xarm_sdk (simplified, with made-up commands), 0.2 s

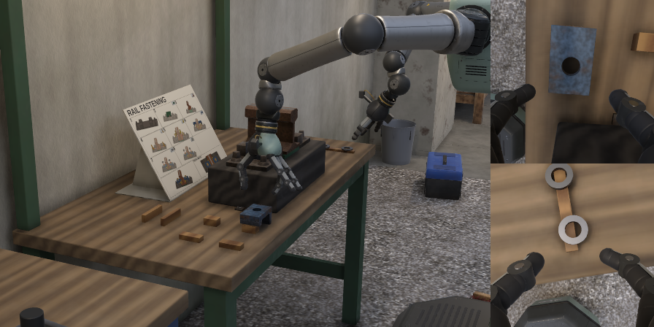R 472 -207 75, 56 -4 -83, -10 -100 -2, 54, tips 0 -37 145, 23 102 129, 0 34 147, -23 103 129. L 524 560 106, 0 25 -97, 100 1 0, 72, tips 0 46 145, 23 -102 130, 0 -44 147, -23 -102 129. Base. Camera -225 2271 752, 40 -87 -30, -91 -42 0
right.set_servo_cartesian([471.9, -207.0, 74.6, -179.0, -34.3, -6.0])
right.set_gripper_position(361)
right.move_thumb(0.0, -36.8, 144.7)
right.move_index(23.0, 102.5, 129.1)
right.move_middle(0.0, 34.5, 146.5)
right.move_ring(-23.0, 102.8, 128.7)
left.set_servo_cartesian([524.5, 560.4, 105.9, -179.9, -14.6, 90.5])
left.set_gripper_position(484)
left.move_thumb(0.0, 45.9, 144.9)
left.move_index(23.0, -101.6, 130.1)
left.move_middle(0.0, -43.6, 146.5)
left.move_ring(-23.0, -102.4, 129.3)
base.move(0.0, 0.0, 0.0)

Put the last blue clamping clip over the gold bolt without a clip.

right.set_servo_cartesian([476.6, -207.1, 67.9, -179.1, -34.4, -4.8])
right.set_gripper_position(360)
right.move_thumb(0.0, -36.6, 145.0)
right.move_index(23.0, 102.7, 129.0)
right.move_middle(0.0, 34.8, 146.6)
right.move_ring(-23.0, 103.7, 128.0)
left.set_servo_cartesian([524.9, 560.6, 105.6, -179.9, -14.6, 90.5])
left.move_thumb(0.0, 45.2, 144.6)
left.move_index(23.0, -103.5, 129.1)
left.move_middle(0.0, -44.0, 146.5)
left.move_ring(-23.0, -102.6, 129.7)
